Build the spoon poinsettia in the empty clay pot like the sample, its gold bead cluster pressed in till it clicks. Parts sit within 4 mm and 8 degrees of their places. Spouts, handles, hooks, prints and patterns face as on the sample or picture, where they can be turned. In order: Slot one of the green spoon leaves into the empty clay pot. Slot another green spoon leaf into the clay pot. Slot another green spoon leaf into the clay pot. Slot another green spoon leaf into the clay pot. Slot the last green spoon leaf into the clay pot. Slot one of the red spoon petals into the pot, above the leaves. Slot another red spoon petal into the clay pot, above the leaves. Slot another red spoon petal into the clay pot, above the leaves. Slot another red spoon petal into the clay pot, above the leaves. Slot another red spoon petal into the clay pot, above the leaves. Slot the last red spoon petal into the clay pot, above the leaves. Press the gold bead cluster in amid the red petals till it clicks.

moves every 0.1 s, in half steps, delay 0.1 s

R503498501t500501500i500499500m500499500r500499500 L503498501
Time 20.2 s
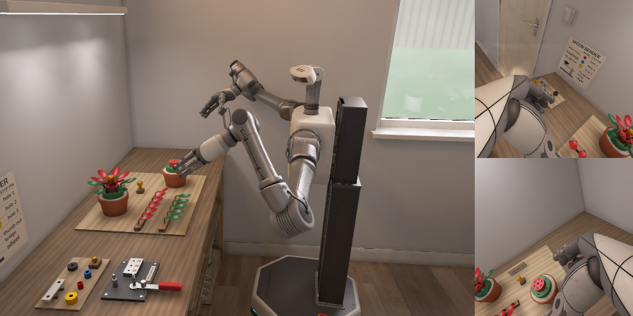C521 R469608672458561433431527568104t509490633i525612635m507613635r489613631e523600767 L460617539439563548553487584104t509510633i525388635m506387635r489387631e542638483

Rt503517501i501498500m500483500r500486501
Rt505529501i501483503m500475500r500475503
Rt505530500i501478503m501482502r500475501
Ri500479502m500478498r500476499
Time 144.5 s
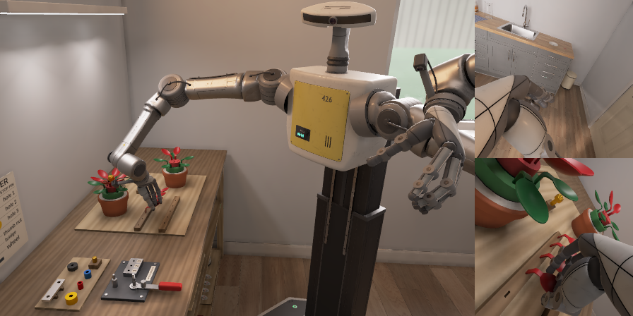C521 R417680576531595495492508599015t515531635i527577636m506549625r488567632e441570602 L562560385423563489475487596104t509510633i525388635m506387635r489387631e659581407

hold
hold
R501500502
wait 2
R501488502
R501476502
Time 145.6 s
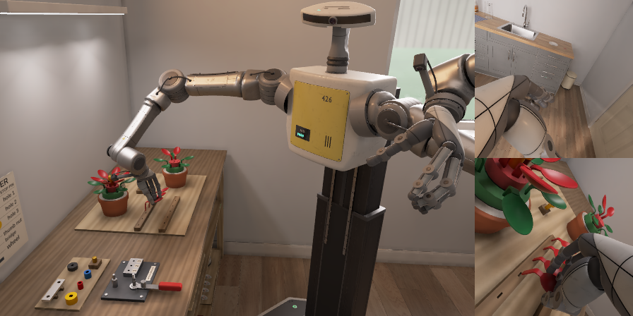C521 R417673577530595495492508599015t515532635i526577636m506549625r488567632e441565604 L562560386423563489475487596104t509510633i525388635m506387635r489387631e659581407

R502448510500522500500
R502454514499530498500
R500456517501536497500
R499458520501540497500
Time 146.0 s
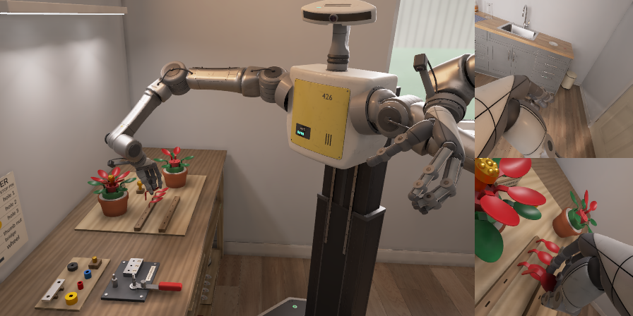C521 R417662578529595490510508599015t515532635i526577636m506549625r488567632e442559608 L562560386423563489475487596104t509510633i525388635m506387635r489387631e660581407

R500462522499540498500
R502464527497538499500
R504466531499538498500
R502466532499538498500
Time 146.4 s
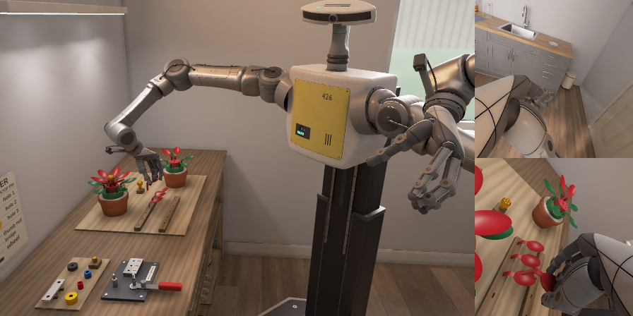C521 R417655583526595481538508592015t515532635i526577636m506549625r488567632e445555615 L562560386423563489475487596104t509510633i525388635m506387635r489387631e660581407

R500470532500538500500
R502472536500538500500
R504474537497538499500
R502476538497540499500
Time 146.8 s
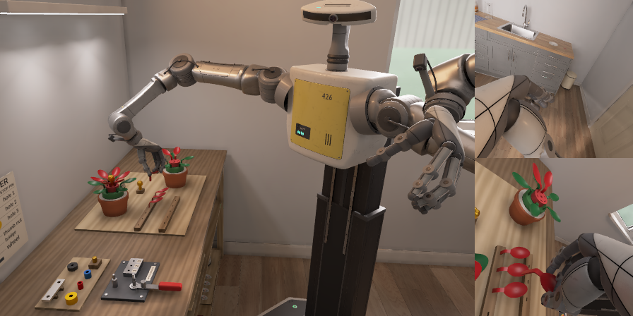C521 R417648590520595475563508577015t515532635i526577636m506549625r488567632e448553622 L562560386423563489475487596104t509510633i525388635m506387635r489387631e660581407

R503478540499540498500
R504478542499538498500
R504482542498538501500
R502484542498538501500
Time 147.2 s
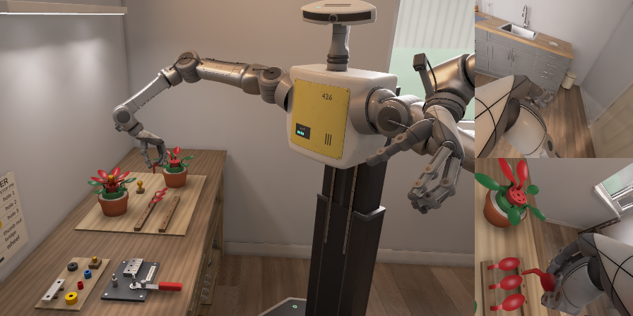C521 R417644598512594469583508556015t515532635i526577636m506549625r488567632e453550630 L562560386423563489475487596104t509510633i525388635m506387635r489387631e660581407

R502484542498538501500
R502486542500538500500
R504488542499538498500
R504488542497538499500
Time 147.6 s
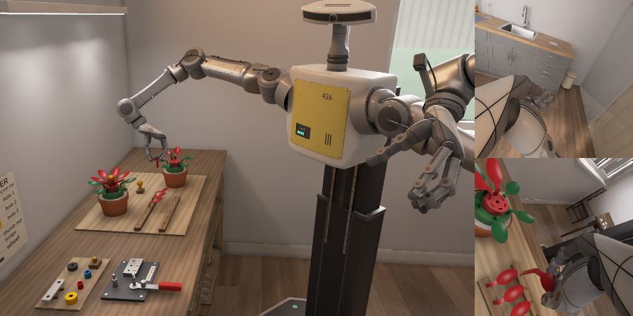C521 R416641607503594467595508530015t515532635i526577636m506549625r488567632e458548637 L562560386423563489475487596104t509510633i525388635m506387635r489387631e660581407

R504488542498538501500
R504490542498538501500
R504490542498540501500
R505492543500540500500
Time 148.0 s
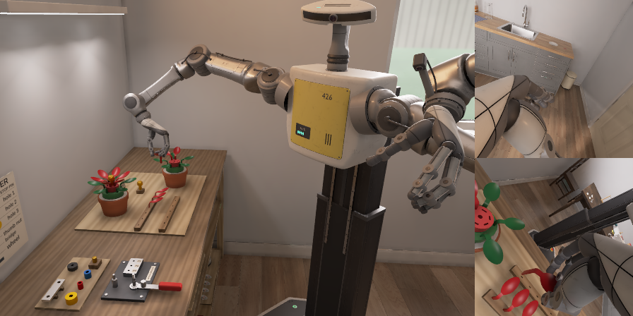C521 R416639616493594466600508501015t515532635i526577636m506549625r488567632e464545643 L562560386423563489475487596104t509510633i525388635m506387635r489387631e660581407

R504492542500538500500
R502492542499538503500
R502494542499538503500
R504494542498538501500
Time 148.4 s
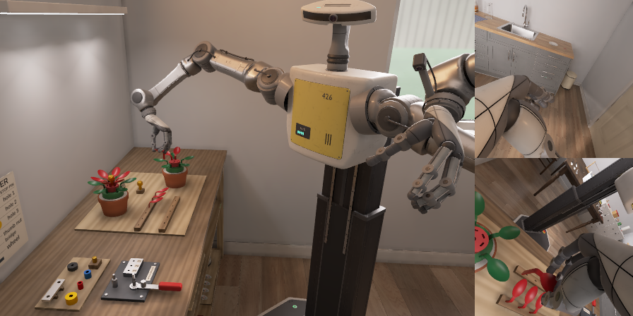C521 R416638625483594470596508472015t515532635i526577636m506549625r488567632e469542648 L562560386423563489475487596104t509510633i525388635m506387635r489387631e660581407

R504494542498538501500
R504496542499538503500
R504496542501538502500
R503496540500538500500
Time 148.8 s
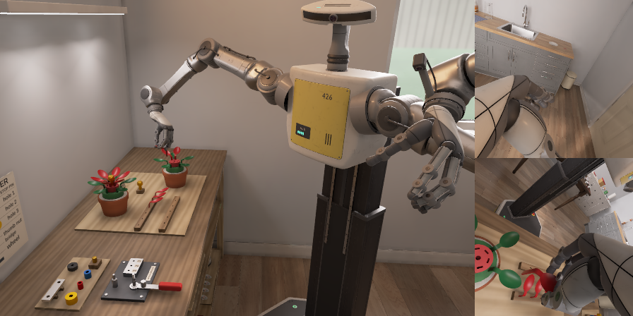C521 R416637634474593475584509446015t515532635i526577636m506549625r488567632e474539651 L562560386423563489475487596104t509510633i525388635m506387635r489387631e660581407

R503496540499538503500
R503498540499538503500e524490512
R504498542501534502500
R503498540500528500500
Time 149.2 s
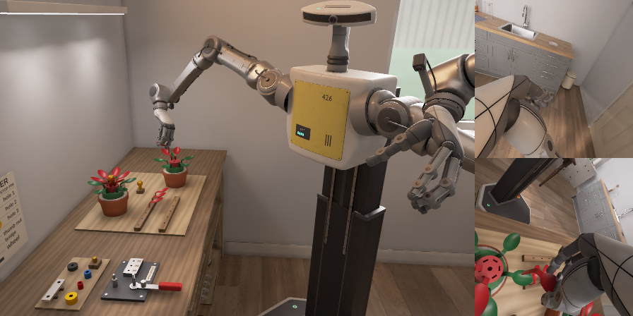C521 R416637643468593483565509425015t515532635i526577636m506549625r488567632e478536654 L562560386423563489475487596104t509510633i525388635m506387635r489387631e659581407

R502496536500518500500
R501498530501508502500
R501498519
hold
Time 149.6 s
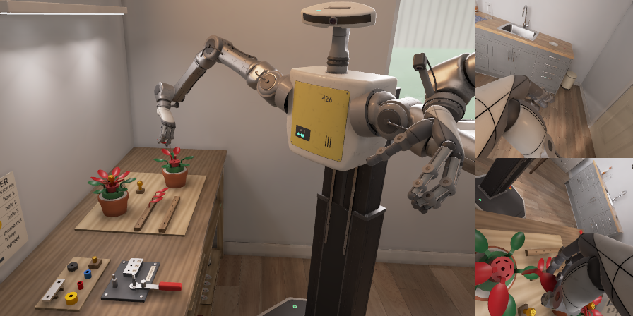C521 R416637650466593487556509418015t515532635i526577636m506549625r488567632e480535654 L562560386423563489475487596104t509510633i525388635m506387635r489387631e659581407

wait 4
R504498498
hold
R504496498
hold
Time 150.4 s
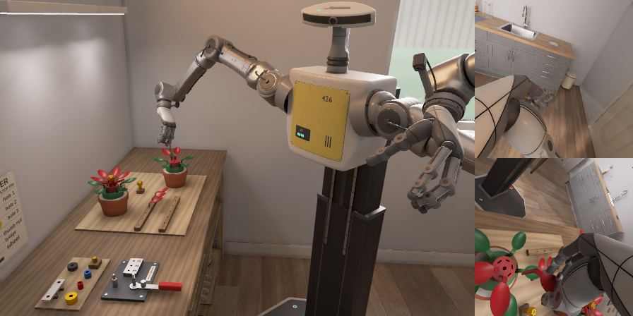C521 R416637650466593487556509418015t515532635i526577636m506549625r488567632e480535654 L562560386423563489475487596104t509510633i525388635m506387635r489387631e659581407

hold
R502516499497500499500
R500532500497500497500
R498540501498500496500
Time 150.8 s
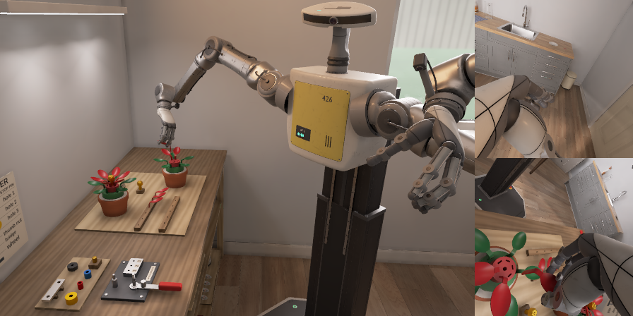C521 R416639650467593486557508418015t515532635i526577636m506549625r488567632e480536654 L562560386423563489475487596104t509510633i525388635m506387635r489387631e659581407

R501540502
R503534501499500498500
R503524501
R504518498
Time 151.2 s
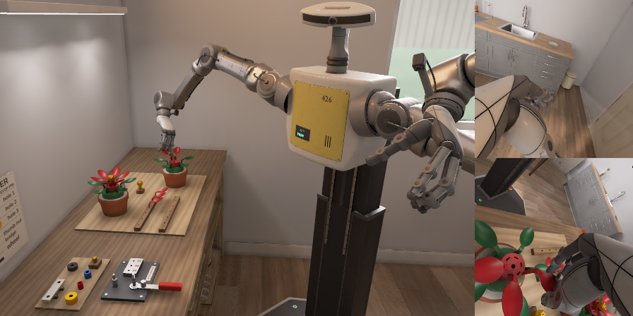C521 R416648650469594485557506418015t515532635i526577636m506549625r488567632e476543653 L562560386423563489475487596104t509510633i525388635m506387635r489387631e659581407

R504514500
R503508501
hold
hold
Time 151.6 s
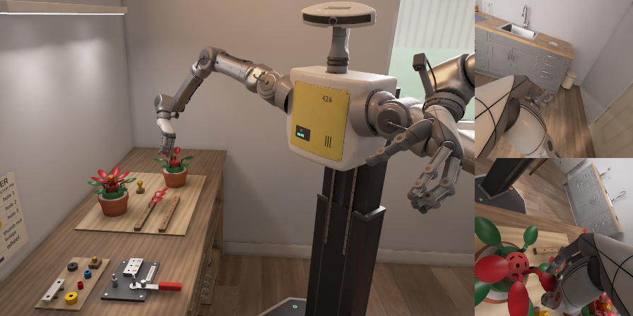C521 R416650650469594485557506418015t515532635i526577636m506549625r488567632e474545653 L562560386423563489475487596104t509510633i525388635m506387635r489387631e659581407

hold
R504502498
R504508498
R503512501
R503512501
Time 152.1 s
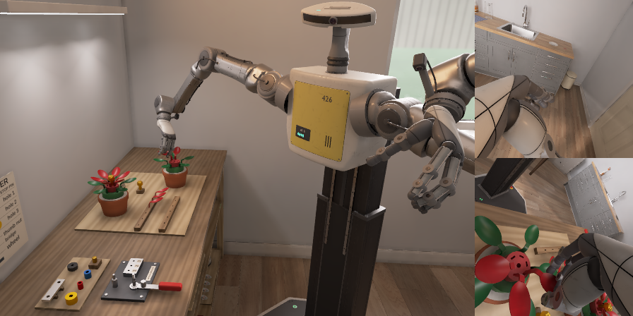C521 R416652650469594485557506418015t515532635i526577636m506549625r488567632e474546653 L562560386423563489475487596104t509510633i525388635m506387635r489387631e659581407

R503512501
R503510501
hold
hold
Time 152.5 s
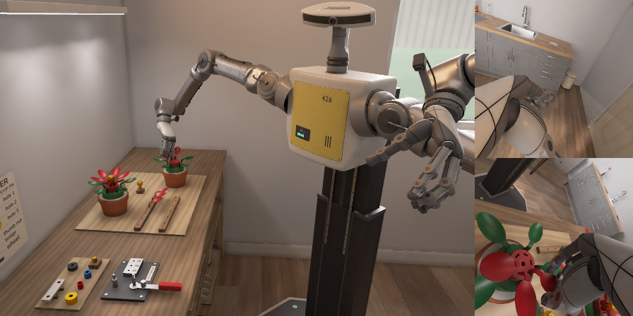C521 R416655650469594485557506418015t515532635i526577636m506549625r488567632e473548652 L562560386423563489475487596104t509510633i525388635m506387635r489387631e659581407

hold
Rt500497500i499502500m500499500r500502500
Rm500498500
hold
Rt500498500m500499500
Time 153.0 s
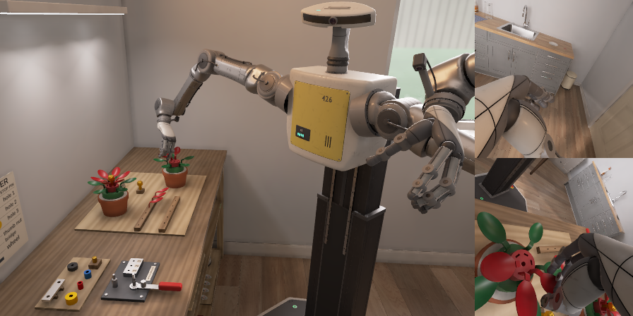C521 R416655650468594485557506418018t515529635i525579636m506547625r488569632e473548652 L562560386423563489475487596104t509510633i525388635m506387635r489387631e659581407

Rt500497500m500501500
Rt499497500
Rt500497500
Rt500497500r500501500
Rt500498499
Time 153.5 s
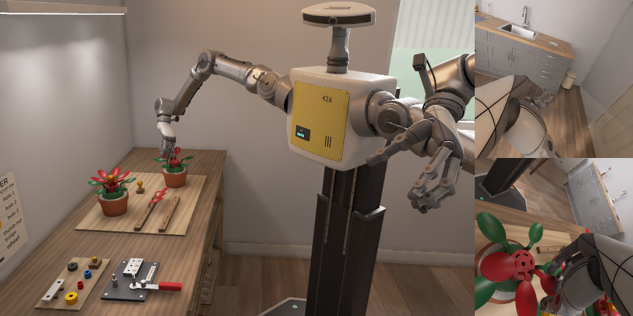C521 R416655650468594485557506418022t514525635i525579636m506548625r488570632e473548652 L562560386423563489475487596104t509510633i525388635m506387635r489387631e659581407

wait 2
Rt500501500
R502496499r501500499
R502486499t500501500
R502474499500498500500
R504464498500494500500
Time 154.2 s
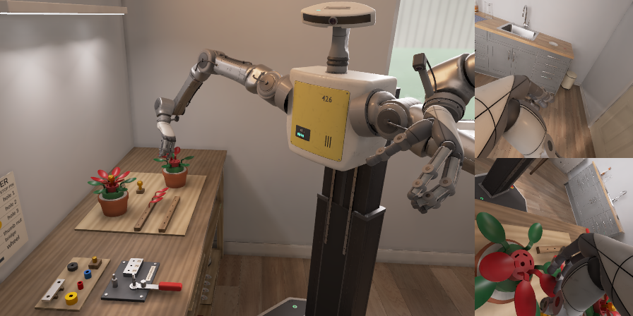C521 R416654650468594485557506418022t514525634i525579636m506548625r489570632e474547653 L562560386423563489475487596104t509510633i525388635m506387635r489387631e659581407

R503460497500488500500
R502462488500478500500
R501468482500470500500
R502478473500466500500
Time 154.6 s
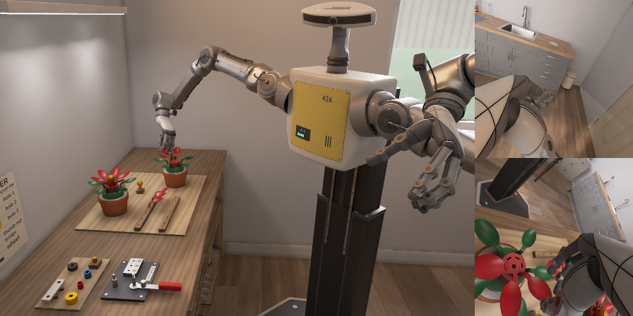C521 R416646649470594483564507424022t514525634i525579636m506548625r489570631e475544653 L562560386423563489475487596104t509510633i525388635m506387635r489387631e659581407

R502488467500462500500
R502494462502460499500
R502498462502462499500
R502500462499462498500
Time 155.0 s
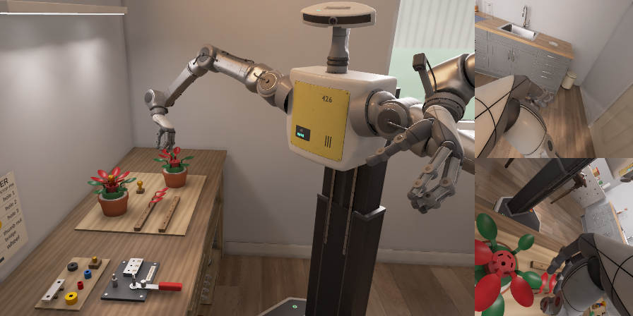C521 R416643643475594476581507441022t514525634i525579636m506548625r489570631e473544651 L562560386423563489475487596104t509510633i525388635m506387635r489387631e659581407

R504500462499462498500
R503500460502462499500
R503500460502460499500
R501500461500460500500
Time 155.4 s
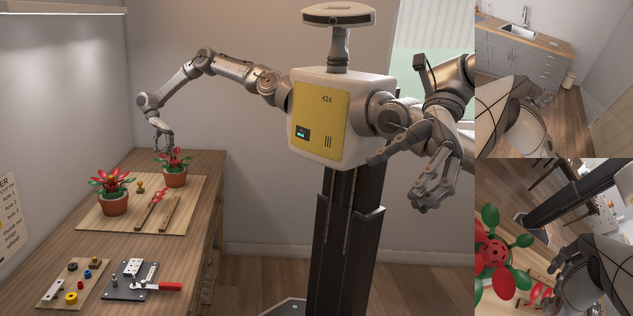C521 R417644634484594470595507470022t514525634i525579636m506548625r489570631e469547649 L562560386423563489475487596104t509510633i525388635m506387635r489387631e659581407

R501502461500462500500
R501502461500462500500
R501502461502462499500e477506475
R501504461502462499500e475502471
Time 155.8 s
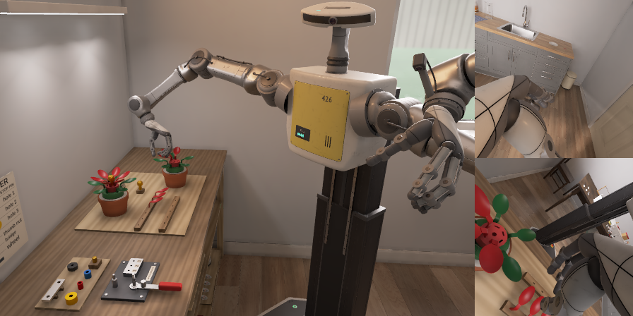C521 R417644626492594467600507495022t514525634i525579636m506548625r489570631e465549645 L562560386423563489475487596104t509510633i525388635m506387635r489387631e659581407

R501504461500462500500e477508475
R503506460500462500500
R504508462503462501500
R502508462501462502500
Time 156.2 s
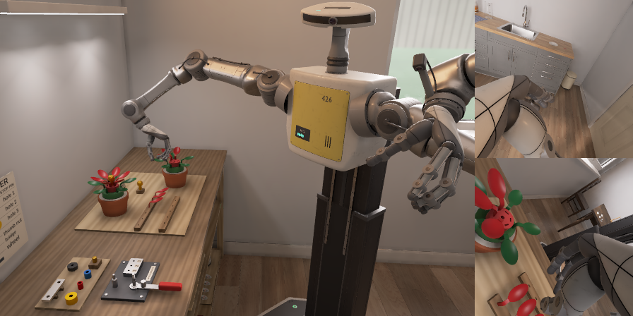C521 R417646618501594467597507524022t514525634i525579636m506548625r489570631e460550640 L562560386423563489475487596104t509510633i525388635m506387635r489387631e659581407

R502508462500462500500
R503510460500460500500
R501512461501460502500
R502514462501462502500
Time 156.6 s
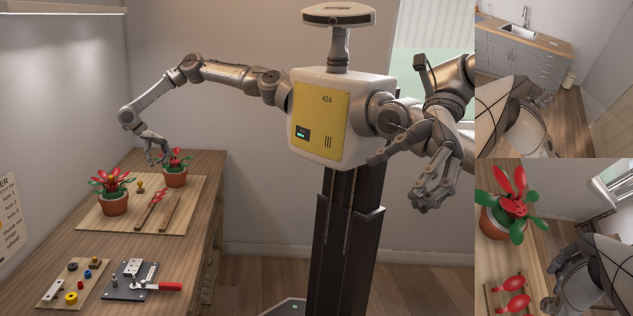C521 R417648609510594469586507550022t514525634i525579636m506548625r489570631e456552635 L562560386423563489475487596104t509510633i525388635m506387635r489387631e659581407

R503514464502462499500
R503516464502462499500
R503518464501462502500
R502520467501462502500
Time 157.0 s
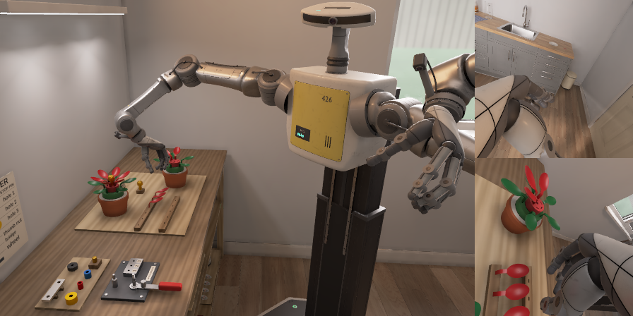C521 R418652600520595475565507576022t514525634i525579636m506548625r489570631e452555629 L562560386423563489475487596104t509510633i525388635m506387635r489387631e659581407

R502524469500462500500
R503526471500462500500
R502528473501462502500e481510464
R502530478501462502500
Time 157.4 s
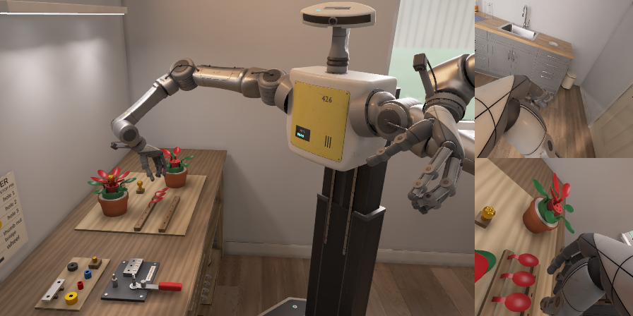C521 R418657594526595481541507591022t514525634i525579636m506548625r489570631e448557623 L562560386423563489475487596104t509510633i525388635m506387635r489387631e659581407

R502532480499462503500
R502534484499462503500
R501534487501462502500
R503536490501466502500
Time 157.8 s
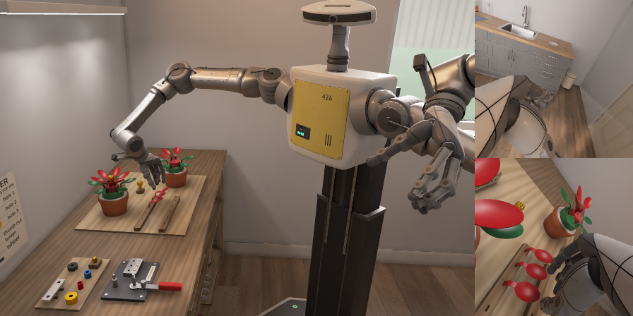C521 R418664589529595489513508599022t514525634i525579636m506548625r489570631e446560617 L562560386423563489475487596104t509510633i525388635m506387635r489387631e659581407

R503538492500472500500
R501534497500484500500
R502528499499494503500
R501516502
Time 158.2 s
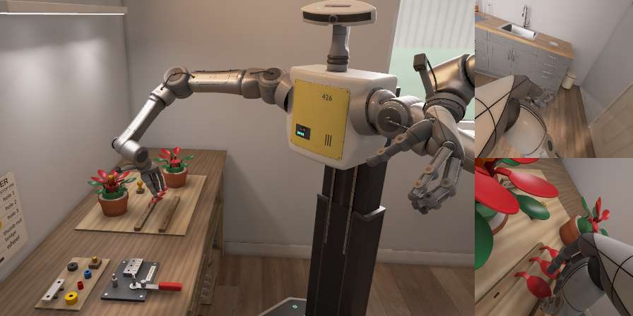C521 R418673588531595495493507599022t514525634i525579636m506548625r489570631e444564613 L562560385423563489475487596104t509510633i525388635m506387635r489387631e659581407

R503506501500500500500
hold
hold
R501506502
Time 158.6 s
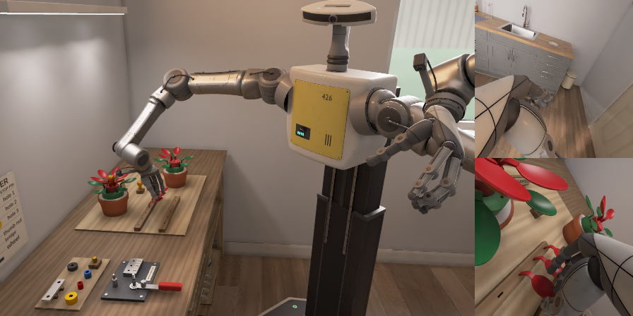C521 R418675588531595495492507599022t514525634i525579636m506548625r489570631e444565613 L562560386423563489475487596104t509510633i525388635m506387635r489387631e659581407

R501516502500498500500
R503518501
R500516500
R501514502
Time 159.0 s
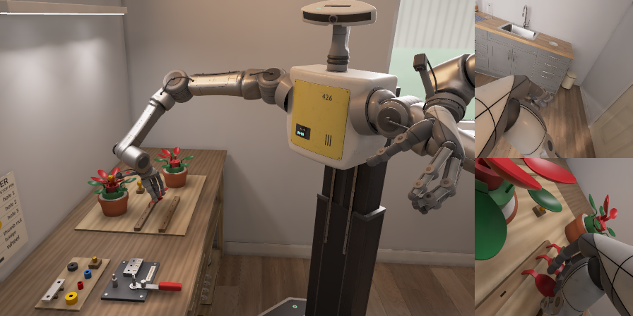C521 R418678588531595496491507599022t514525634i525579636m506548625r489570631e444567612 L562560386423563489475487596104t509510633i525388635m506387635r489387631e659581407

R503512501
R503506501
hold
hold
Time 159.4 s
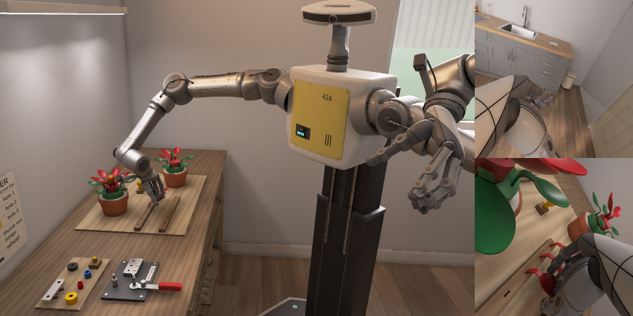C521 R418680588531595496491507599022t514525634i525579636m506548625r489570631e444569611 L562560386423563489475487596104t509510633i525388635m506387635r489387631e659581407

hold
hold
R501498502
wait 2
R501500502t501504500i500496499r499498500
Rt500502501i501497500
Rt500502501
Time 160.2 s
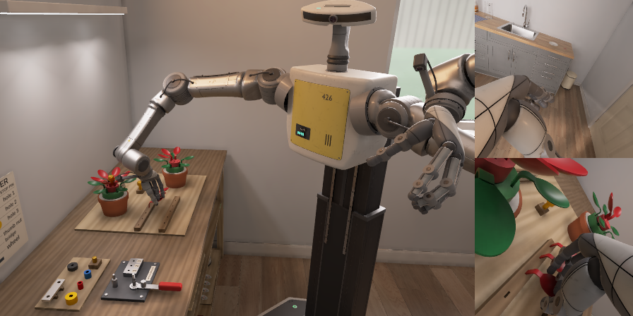C521 R418681588531595496491507599019t515527634i525577636m506548625r488569631e444569611 L562560386423563489475487596104t509510633i525388635m506387635r489387631e659581407

Rt501503500i500498500r500498500
Rt501505500i499497500
Rt501506500r500498500
hold
Rt501507499i500496499
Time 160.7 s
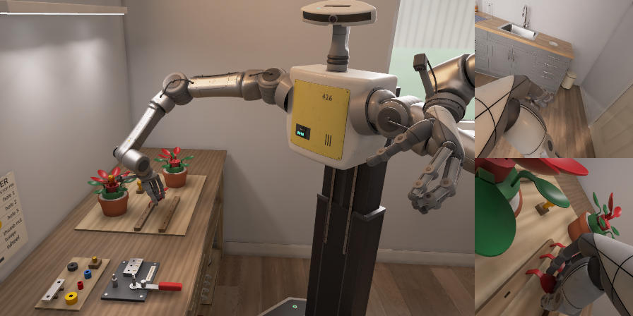C521 R418681588531595496491507599016t515529635i525575636m506548625r488567632e444569611 L562560386423563489475487596104t509510633i525388635m506387635r489387631e659581407

Rt501507499r501498500
Rt501507499
Rt501508499
hold
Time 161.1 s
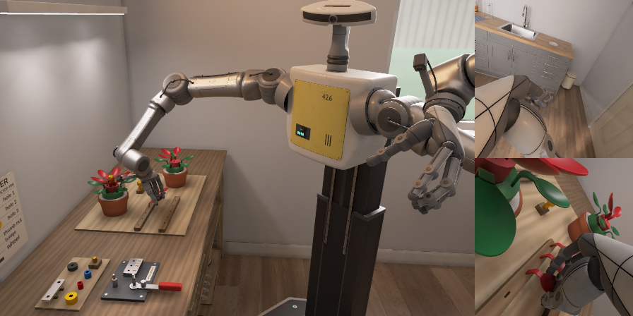C521 R418681588531595496491507599015t515531636i526575636m506548625r489567632e444569611 L562560386423563489475487596104t509510633i525388635m506387635r489387631e659581407

R501496502
R501486502
R503474501
R503468501
R503464501
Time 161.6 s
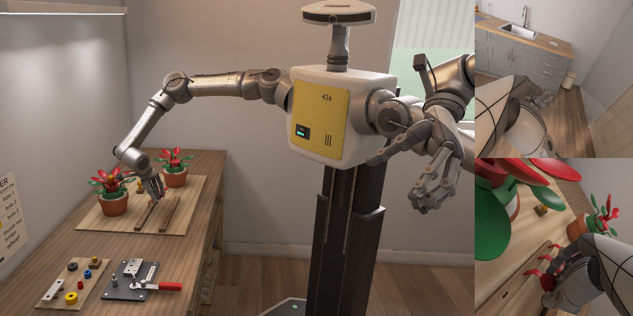C521 R418679588531595496491507599015t515531636i526575636m506548625r489567632e444567612 L562560386423563489475487596104t509510633i525388635m506387635r489387631e659581407

R501454502500504500500
R502444504500510500500
R502440510500520500500
R503444514499530498500
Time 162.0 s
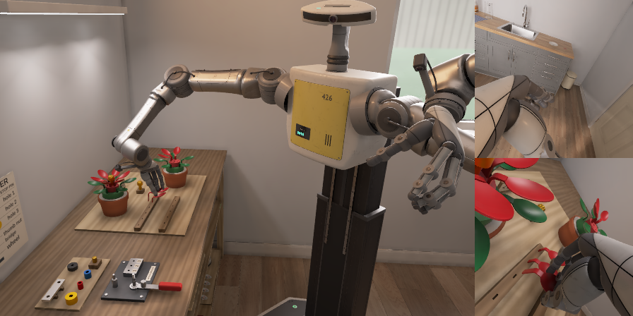C521 R418669588530595495495507600014t515531636i526575636m506548625r489567632e445561615 L562560386423563489475487596104t509510633i525388635m506387635r489387631e659581407

R503446518498536496500
R503446523499538498500
R505448528499538498500
R507452534499538498500
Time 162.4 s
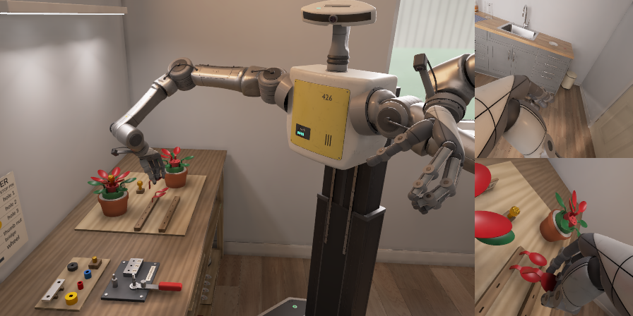C521 R418657591528595487520508598014t515531636i526575636m506548625r489567632e448556621 L562560386423563489475487596104t509510633i525388635m506387635r489387631e659581407

R508456540499538498500
R509460544498538496500
R508464546498538496500
R508468551499538498500
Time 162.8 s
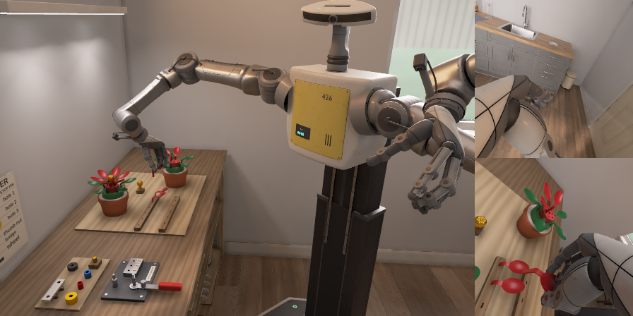C521 R419647599525594479546508588014t515531636i526575636m506548625r489567632e452551629 L562560386423563489475487596104t509510633i525388635m506387635r489387631e659581407

R510472552499538498500
R511476554497538499500
R510478556497538499500
R511482558499538498500
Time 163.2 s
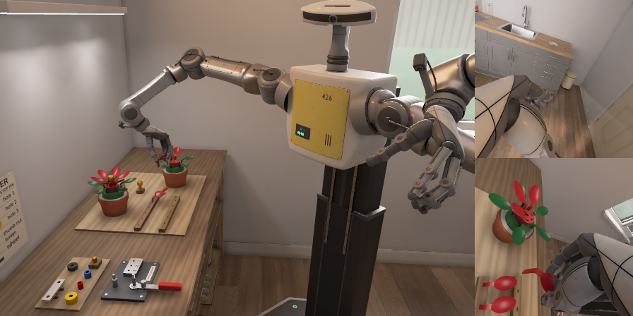C521 R421641609518594471570508571014t515531636i526575636m506548625r489567632e459547637 L562560386423563489475487596104t509510633i525388635m506387635r489387631e659581407

R510484556500538500500
R510488556498538501500
R513490557497538499500
R513492557497538499500
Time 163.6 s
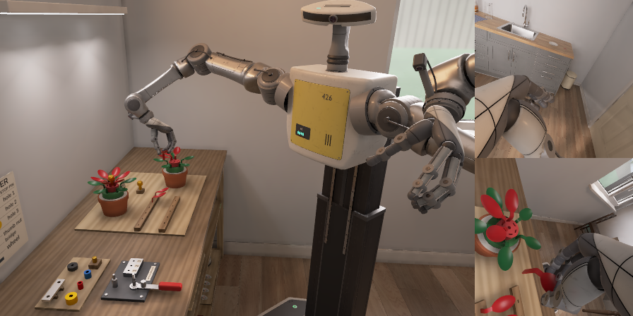C521 R422638621510594467587508548014t515531636i526575636m506548625r489567632e465544644 L562560386423563489475487596104t509510633i525388635m506387635r489387631e659581407

R513492557498538501500
R511494558498536501500
R510496552498532501500
R510498546500528500500
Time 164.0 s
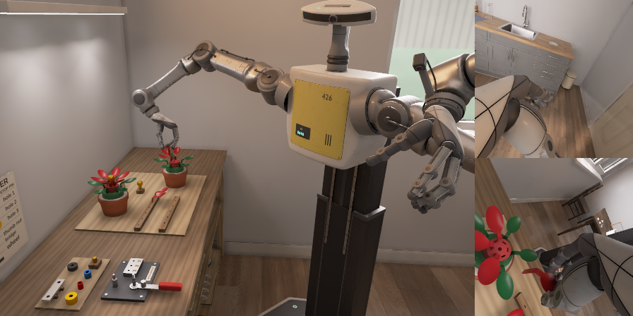C521 R424637634500593464597508522014t515531636i526575636m506548625r489567632e470542648 L562560386423563489475487596104t509510633i525388635m506387635r489387631e659581407

R510498539500518500500
R506498532
R505498517501502502500
hold
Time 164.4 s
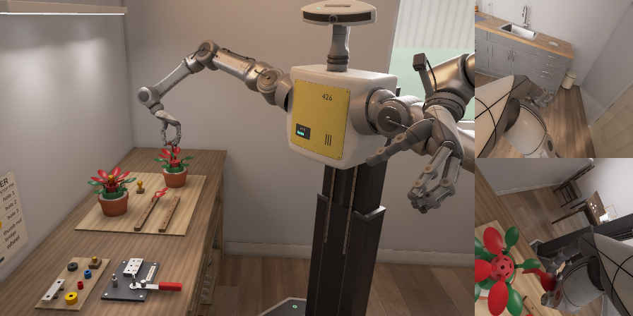C521 R425637642495593463599508508014t515531636i526575636m506548625r489567632e472541650 L562560386423563489475487596104t509510633i525388635m506387635r489387631e659581407

R503498501500500500500
R502498499
hold
hold
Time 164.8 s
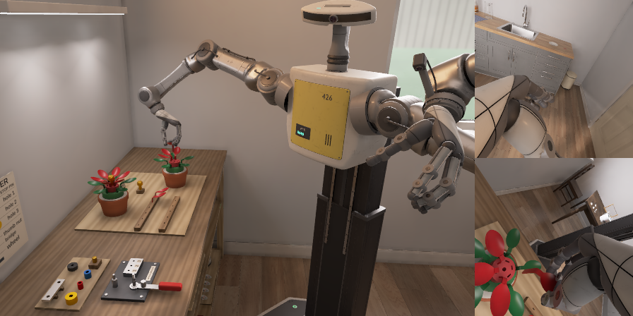C521 R425637643495593464599508508014t515531636i526575636m506548625r489567632e472541650 L562560386423563489475487596104t509510633i525388635m506387635r489387631e659581407

hold
hold
R504498500
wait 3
R504514498500502504500
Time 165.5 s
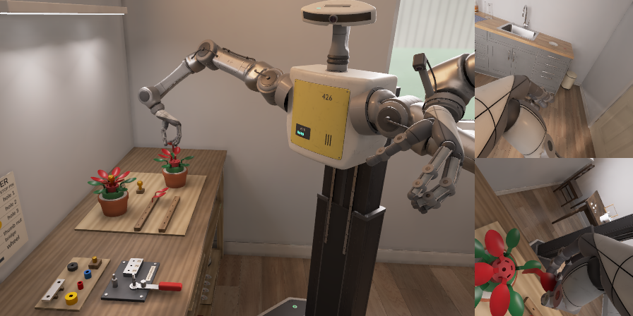C521 R426637643495593464599509508014t515531636i526575636m506548625r489567632e473541650 L562560386423563489475487596104t509510633i525388635m506387635r489387631e659581407

R503532497500504506500
R503540497500506504500
R502538499500504504500
R503532501
